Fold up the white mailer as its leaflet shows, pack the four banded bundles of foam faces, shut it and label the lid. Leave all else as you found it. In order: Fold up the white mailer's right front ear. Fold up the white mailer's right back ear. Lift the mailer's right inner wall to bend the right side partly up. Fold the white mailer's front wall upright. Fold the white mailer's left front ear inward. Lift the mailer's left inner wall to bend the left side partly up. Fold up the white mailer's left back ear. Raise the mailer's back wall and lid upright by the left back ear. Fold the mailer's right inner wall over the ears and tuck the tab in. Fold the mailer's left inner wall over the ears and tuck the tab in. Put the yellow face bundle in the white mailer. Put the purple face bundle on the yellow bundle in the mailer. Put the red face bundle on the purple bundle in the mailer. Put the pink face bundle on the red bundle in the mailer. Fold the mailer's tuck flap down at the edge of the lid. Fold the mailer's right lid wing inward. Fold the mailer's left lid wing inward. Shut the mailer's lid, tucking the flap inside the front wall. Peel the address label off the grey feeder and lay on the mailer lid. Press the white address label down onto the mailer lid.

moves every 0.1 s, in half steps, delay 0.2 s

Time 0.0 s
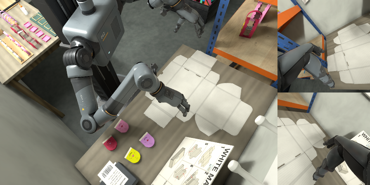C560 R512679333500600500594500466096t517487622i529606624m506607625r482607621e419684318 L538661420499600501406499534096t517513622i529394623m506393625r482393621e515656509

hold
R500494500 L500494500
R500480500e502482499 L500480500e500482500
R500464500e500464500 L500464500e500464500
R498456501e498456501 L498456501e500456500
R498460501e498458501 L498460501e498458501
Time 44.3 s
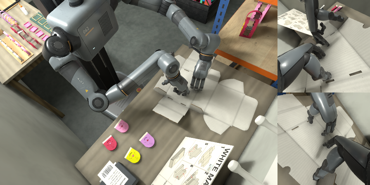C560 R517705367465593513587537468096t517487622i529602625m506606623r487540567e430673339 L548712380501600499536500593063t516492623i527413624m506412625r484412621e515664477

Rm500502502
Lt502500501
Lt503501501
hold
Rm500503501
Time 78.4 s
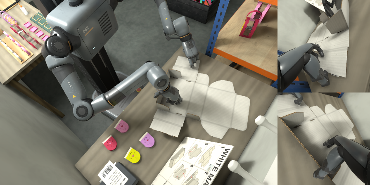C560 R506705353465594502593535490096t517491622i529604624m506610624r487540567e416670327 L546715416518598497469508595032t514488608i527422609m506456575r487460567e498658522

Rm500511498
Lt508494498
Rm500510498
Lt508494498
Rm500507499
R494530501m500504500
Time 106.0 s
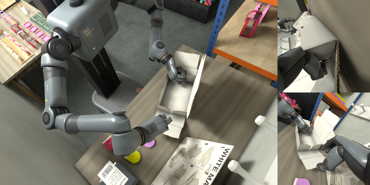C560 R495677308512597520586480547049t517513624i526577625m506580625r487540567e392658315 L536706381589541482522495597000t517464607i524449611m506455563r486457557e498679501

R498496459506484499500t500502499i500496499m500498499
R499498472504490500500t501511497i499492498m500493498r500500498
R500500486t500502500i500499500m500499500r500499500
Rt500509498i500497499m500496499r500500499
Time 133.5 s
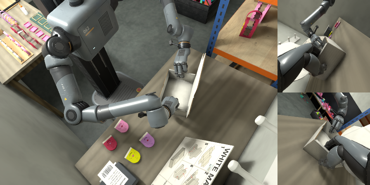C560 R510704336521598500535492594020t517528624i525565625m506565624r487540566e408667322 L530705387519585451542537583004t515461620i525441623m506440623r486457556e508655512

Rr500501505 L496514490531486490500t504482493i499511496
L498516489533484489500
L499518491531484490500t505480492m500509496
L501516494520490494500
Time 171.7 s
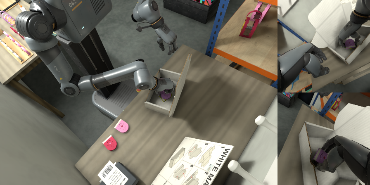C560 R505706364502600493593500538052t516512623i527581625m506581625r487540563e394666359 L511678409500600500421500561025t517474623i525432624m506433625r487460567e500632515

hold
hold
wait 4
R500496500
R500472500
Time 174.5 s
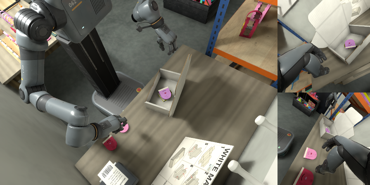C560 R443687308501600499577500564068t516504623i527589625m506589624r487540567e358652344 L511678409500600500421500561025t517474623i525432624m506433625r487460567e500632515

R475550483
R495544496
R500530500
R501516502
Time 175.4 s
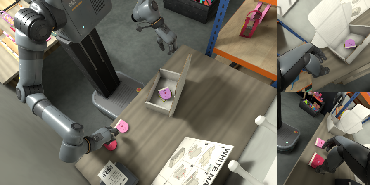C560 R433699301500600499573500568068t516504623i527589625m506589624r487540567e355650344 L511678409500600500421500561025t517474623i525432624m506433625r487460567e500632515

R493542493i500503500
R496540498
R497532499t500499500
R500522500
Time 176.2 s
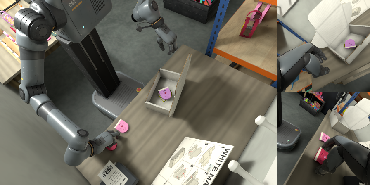C560 R432711300500600499573500568075t517501623i528593625m506593624r487540567e358652345 L511678409500600500421500561025t517474623i525432624m506433625r487460567e500632515

Rt500506500i500495500m500494500
Rt500512500i499490500m500488500
Rt500513500i499489500m500488500
Rt500512500i499489500m500488500
Rt500501500i500499500m500499500
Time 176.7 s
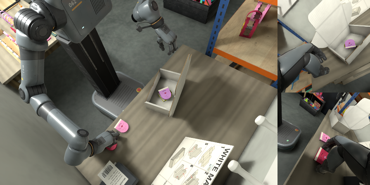C560 R432711300500600499573500568060t517508624i527586625m506585624r487540567e358652345 L511678409500600500421500561025t517474623i525432624m506433625r487460567e500632515

Rt500504500i500500499m500499500r500500499
Rt500509499i500499499m500498499r500500497
Ri500497500
Rt500510499i500494500m500493499r500500497
Ri499493500r500500497
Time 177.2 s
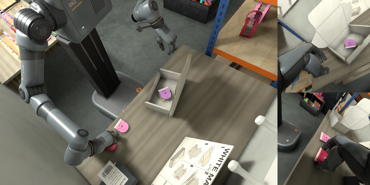C560 R432711300500600499573500568053t517512624i527582624m506581625r487540566e357652345 L511678409500600500421500561025t517474623i525432624m506433625r487460567e500632515

Rt501509499m500492499r500500497
Rt501510499r500500497
Rt501511499i500495500r500500497
hold
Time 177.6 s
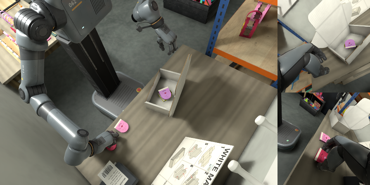C560 R432711300500600499573500568048t517515623i527579625m506579624r487541562e357652345 L511678409500600500421500561025t517474623i525432624m506433625r487460567e500632515

Rr500501498
hold
Rt501510499i500494499m500494499r500501498
hold
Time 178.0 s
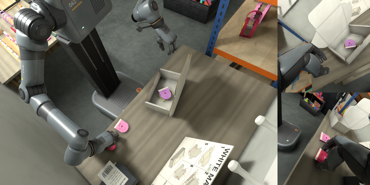C560 R432711300500600499573500568044t517517623i526578625m506577624r487541558e358652345 L511678409500600500421500561025t517474623i525432624m506433625r487460567e500632515

hold
hold
R500492500
R500476500
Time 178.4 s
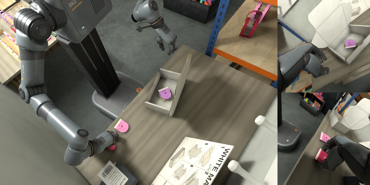C560 R432711300500600499573500568042t517518623i526577624m506576624r487542557e358652345 L511678409500600500421500561025t517474623i525432624m506433625r487460567e500632515

R499460498t500508499i500496500r500501500
R500448500t500507499i500497500
R500448500t500506499m500497499e495496496
R500458500t500505500i500498500m500497500
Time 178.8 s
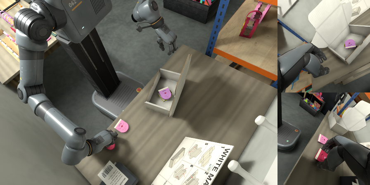C560 R432705299500600499573501568041t517518623i526576624m506576624r487542557e356651344 L511678409500600500421500561025t517474623i525432624m506433625r487460567e500632515

R500474500t500504500r500500501
Rm500498500
Rt500503500i500499500r500499502
Rt500502500r500499502
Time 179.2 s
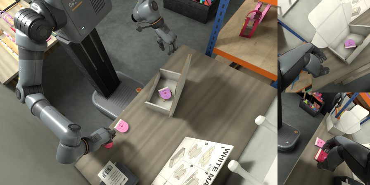C560 R432697299500600499573501568042t517518624i526577625m506576625r486543557e355650344 L511678409500600500421500561025t517474623i525432624m506433625r487460567e500632515

Rm500499500r500499503
R504486502t500502500i501500500r500499503
R510464505
R533456519500506500500t501503499r500500502
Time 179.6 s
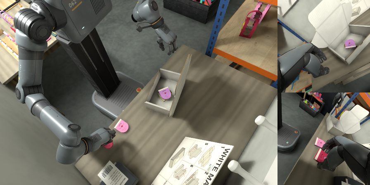C560 R432697300500600499573500568043t517517624i526577625m506576625r487541560e355650344 L511678409500600500421500561025t517474623i525432624m506433625r487460567e500632515

R562470539499512498500t501504499i500499500m500498499r500500501
R585482553497514499500t501505499i500498500r500500499
R593486557497514499500t500507500i500497500m500496499
R593488557498516497500t500509499i500495499m500495499r500500497
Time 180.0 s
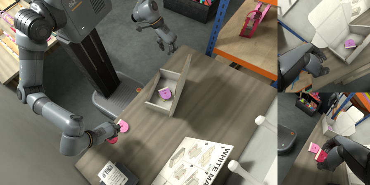C560 R441689305500600499577501564044t517516623i526578625m506577625r487541562e357651343 L511678409500600500421500561025t517474623i525432624m506433625r487460567e500632515

R590490557498516497500t500510499
R590488557496516498500m500494499r500501497e549524510
R589488555496516498500t501509499m500495499
R590488557498516497500t501508499i500497500
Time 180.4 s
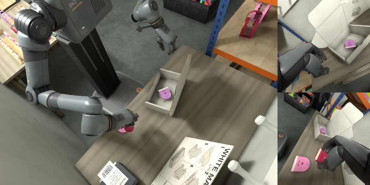C560 R461687317501600497584501555042t517517624i526577624m506576625r487541559e364655344 L511678409500600500421500561025t517474623i525432624m506433625r487460567e500632515

R590488557498516497500t501506499m500497499r500501499
R590490561496514498500i500498500r500501500
R584492566496512498500t500504500r500500501
R576496573499510498500r500499502
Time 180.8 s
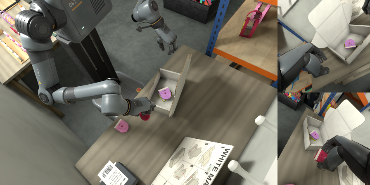C560 R478685328502600495589501545042t517518624i526576625m506576624r487542557e376659345 L511678409500600500421500561025t517474623i525432624m506433625r487460567e500632515

R565500582499506498500m500498500r500499503e551516529
R556504590i500499500e546516535
R550506594t500504499e540514534
R541524585r500500501
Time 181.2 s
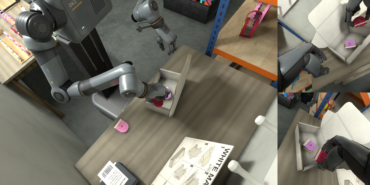C560 R495684344502600493592501539042t517517624i526576625m506576624r487542559e389662349 L511678409500600500421500561025t517474623i525432624m506433625r487460567e500632515

R533552567r500499501
R519570542
R508568516t501506500i500498500m500497499
R501556502t501507500i500497500m500496499r500501499
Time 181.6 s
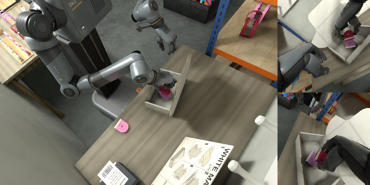C560 R505692363502600493592501539043t517517623i526577625m506576625r487541561e396664356 L511678409500600500421500561025t517474623i525432624m506433625r487460567e500632515

R499540498t501507499r500501498
R497524499
R500510500t500506499
R500502500t500505499m500497499
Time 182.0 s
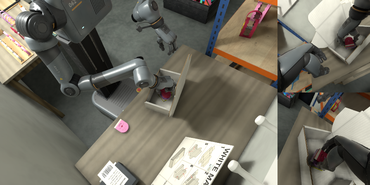C560 R505702364502600493592501539043t517517624i526577625m506576625r487542560e395666358 L511678409500600500421500561025t517474623i525432624m506433625r487460567e500632515

Ri500498500
Rr500500501
Rt500502500i500499500m500499500
Rt500500501i500499500m500500501r500500499
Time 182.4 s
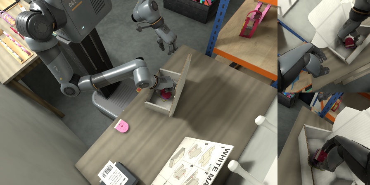C560 R505703364502600493592501539043t517517623i526577625m506576624r487542559e395666359 L511678409500600500421500561025t517474623i525432624m506433625r487460567e500632515

Rt500499500i500501500m500501500r500500499
Rt500499500i500502500m500502500
Rt500498500i500503500m500502500
Rt500498500i500503500m500503500
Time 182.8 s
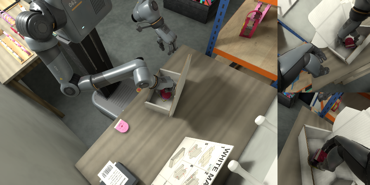C560 R505703364502600493592501539045t517515624i526578625m506577625r487542559e395666359 L511678409500600500421500561025t517474623i525432624m506433625r487460567e500632515

Rt500492500i501508500m500508500r500499503
Rt500490500i501509500m500510500r500499505
Rt500492500r500499505
Rr500500504
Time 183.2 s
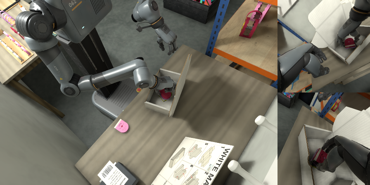C560 R505703364502600493592501539052t517513624i527582625m506581625r487541560e395666359 L511678409500600500421500561025t517474623i525432624m506433625r487460567e500632515

Rr500500503
hold
hold
hold
hold
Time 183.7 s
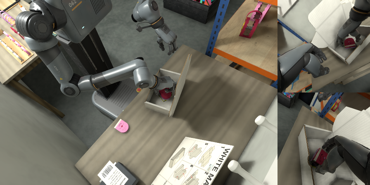C560 R505703364502600493592501539067t517505624i527588625m506589625r487541566e395666358 L511678409500600500421500561025t517474623i525432624m506433625r487460567e500632515

hold
R500484500
R500458500
R496432493500502500500
R487416482
R473424458500500500500
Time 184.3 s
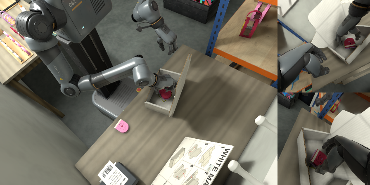C560 R505697364502600493592500539067t517505624i527588625m506589625r487541566e395665358 L511678409500600500421500561025t517474623i525432624m506433625r487460567e500632515

R458448429
R441474414501494502500e456490471
R429490417501488502500
R420500430501480502500
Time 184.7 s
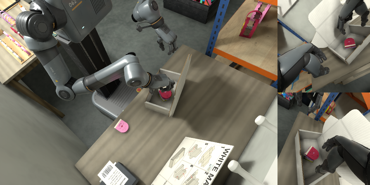C560 R500684355503600493592500538067t517505624i527589625m506589625r487541566e393663352 L511678409500600500421500561025t517474623i525432624m506433625r487460567e500632515

R411506440504474502500
R406510448505468504500
R404512452504464502500e438480484
R402514453502464503500e443480488
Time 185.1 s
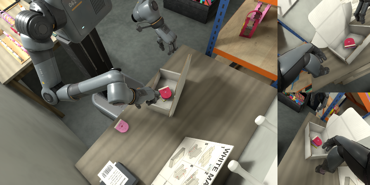C560 R480683338503600495585500553067t517505624i527589625m506589625r487541566e379660347 L511678409500600500421500561025t517474623i525432624m506433625r487460567e500632515

R400514454503464505500e446476489
R403518455505466504500
R406528455505466504500
R424540465503472505500
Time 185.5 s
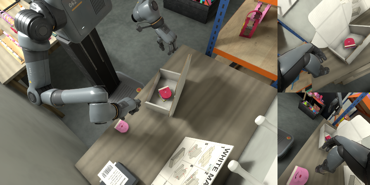C560 R459686328502600497568501574067t517505624i527589625m506589625r487541566e366655344 L511678409500600500421500561025t517474623i525432624m506433625r487460567e500632515

R458550482502484503500
R484550493
R497538499
R500524500
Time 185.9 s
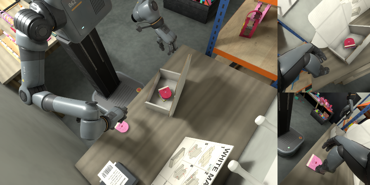C560 R446695322501600500554500584067t517505624i527589625m506589625r487541566e359652343 L511678409500600500421500561025t517474623i525432624m506433625r487460567e500632515

R500512500
hold
hold
hold
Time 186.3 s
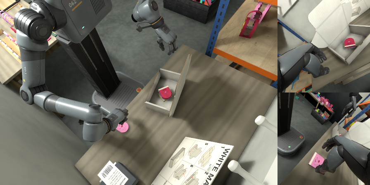C560 R446699322500600500554500584067t517505624i527589625m506589625r487541566e360652344 L511678409500600500421500561025t517474623i525432624m506433625r487460567e500632515

hold
R497518499t500497500i500503500m500504500
R492536498i500504500
R492544498t500497500
R496540498
R500532500
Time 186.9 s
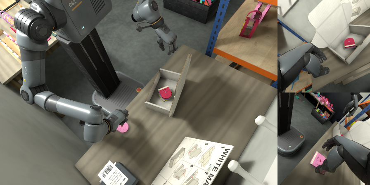C560 R445703322500600500554500584072t516503624i528591625m506591625r487541566e360653344 L511678409500600500421500561025t517474623i525432624m506433625r487460567e500632515

R501520502
R500510500
hold
R500500500
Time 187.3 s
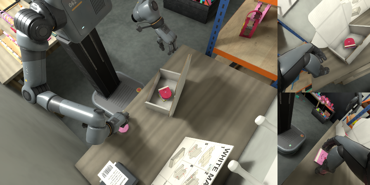C560 R445710321500600500554500584074t516501624i528592625m506592625r487541566e360654345 L511678409500600500421500561025t517474623i525432624m506433625r487460567e500632515

hold
Rt500502500i500499500m500497500
Rt500508500i499493500m500492500
Rt500511500i499490500m500488500
Rt500511500i499490500m500488500
Rt500510500i499490500m500490500
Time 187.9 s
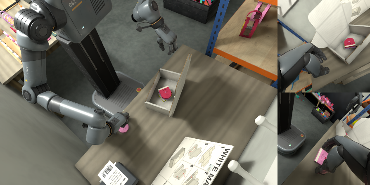C560 R445711321500600500554500584073t516502624i528592625m506592625r487541566e360654345 L511678409500600500421500561025t517474623i525432624m506433625r487460567e500632515

Rt500498500i500496500m500498500
Rt501500500i500500499
Rt501505499i500500499m500498499r500500499
Rt501511499i500498500m500496499r500500497
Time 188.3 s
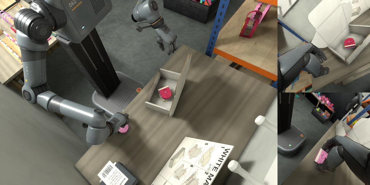C560 R445710321500600500554500584052t516511624i527580625m506580625r487541566e360654345 L511678409500600500421500561025t517474623i525432624m506433625r487460567e500632515

Ri500496500
Rt500510500i499493500m500493499r500500497
Rt500510499i499492499r500500497
Rm500493499
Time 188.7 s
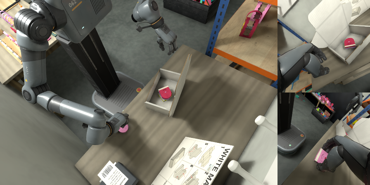C560 R445711321500600500555500584050t517513623i527581625m506580625r487541564e360654345 L511678409500600500421500561025t517474623i525432624m506433625r487460567e500632515

Rt500510499r500500497
hold
Rr500501497
Rt501511499i500494500m500494499
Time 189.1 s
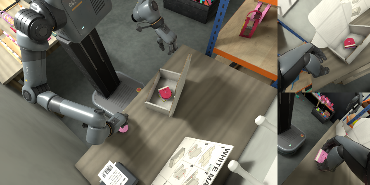C560 R445711321500600500555500584047t517514623i526578624m506577625r487541561e360654345 L511678409500600500421500561025t517474623i525432624m506433625r487460567e500632515

hold
Rm500494499r500501498
hold
Rt501509499r500501499
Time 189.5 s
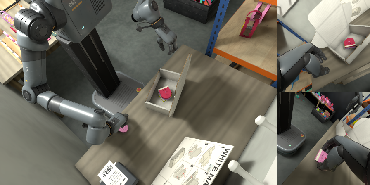C560 R445711321500600500555500584043t516516623i526576625m506576625r487542558e360654345 L511678409500600500421500561025t517474623i525432624m506433625r487460567e500632515

Rt501507499i500497499m500496499
R500498500t501506499m500497499
R500484500t501504500i500499500m500498500r500500501
R500468500r500499502
R500454500t500504500
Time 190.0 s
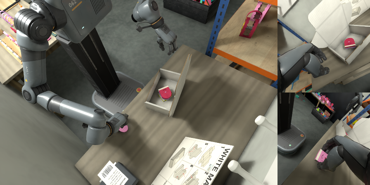C560 R445710321500600500555500584042t517517623i526575624m506575624r486543557e360654345 L511678409500600500421500561025t517474623i525432624m506433625r487460567e500632515

R500446500t500503500r500499502
R500452500e498496497
R500466500t500502500m500499500r500500502
R500482500i500499500r500500502
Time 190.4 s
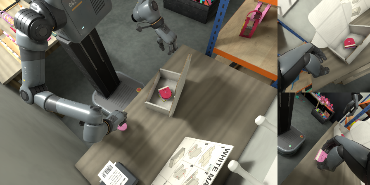C560 R445701321500600499554500584043t517516624i526576625m506575625r487542559e359652344 L511678409500600500421500561025t517474623i525432624m506433625r487460567e500632515

Rr500500502
Rr500499502
Rm500498499
R503496501t500504499i500498499
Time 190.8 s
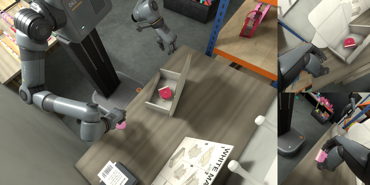C560 R445697321500600500554500584044t517515624i526576625m506576625r487541561e359652344 L511678409500600500421500561025t517474623i525432624m506433625r487460567e500632515

R508476502500502500500t500506499i500497499m500496499r500500499
R518458505499506498500t500507499i500496499r500501498
R548460517497518499500t500510499i500495500m500495499
R581472527496530498500r500500497
